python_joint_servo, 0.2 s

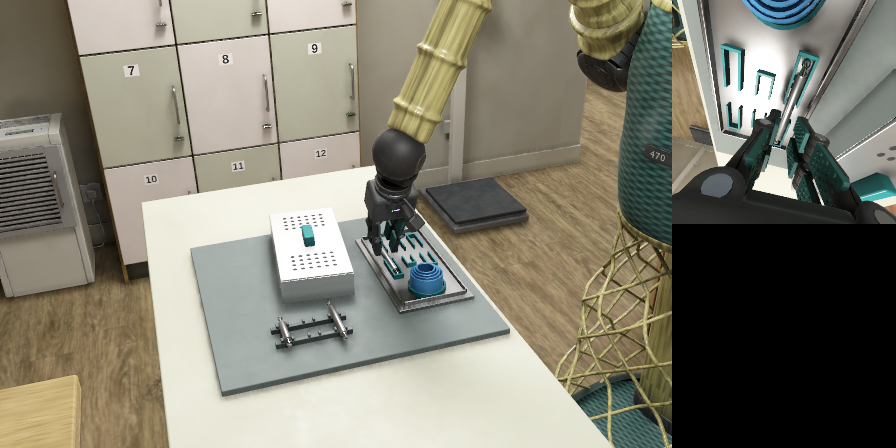R joints 141 -11 1 114 -23 -38 -48, 644 -238 62, -12 -39 -92, 96 -28 -1, 20. Torso joints 625. Base. Camera 1325 762 763, -44 -76 -48, -85 52 -4
arm.servo_j([2.458, -0.184, 0.015, 1.991, -0.404, -0.669, -0.831])
arm.gripper.move(0.020)
torso.move(0.625)
base.move(0.000, 0.000, 0.000)

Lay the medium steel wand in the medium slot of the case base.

arm.servo_j([2.498, -0.177, 0.041, 1.944, -0.389, -0.751, -0.849])
arm.gripper.move(0.025)
